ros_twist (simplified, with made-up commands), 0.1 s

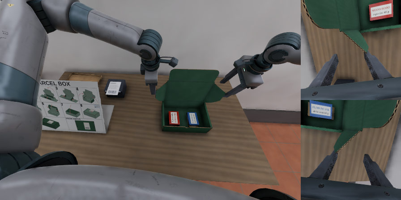R 568 -306 199, 23 9 -97, 97 9 23, 70. L 528 58 199, 24 -4 -97, -96 -12 -24, 70. Base. Head 9 54. Camera 124 10 640, 57 9 -81, 16 -99 0

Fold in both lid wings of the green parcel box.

right_twist: {linear: {x: -0.065, y: 0.071, z: 0.005}, angular: {x: 0.23, y: 0.48, z: 0.04}}
right_gripper: {position: 0.070}
left_twist: {linear: {x: -0.043, y: -0.090, z: 0.008}, angular: {x: -0.29, y: 0.45, z: -0.06}}
left_gripper: {position: 0.070}
cmd_vel: {linear: {x: 0.000, y: 0.000}, angular: {z: 0.00}}
head: {pan: 0.00, tilt: 0.00}
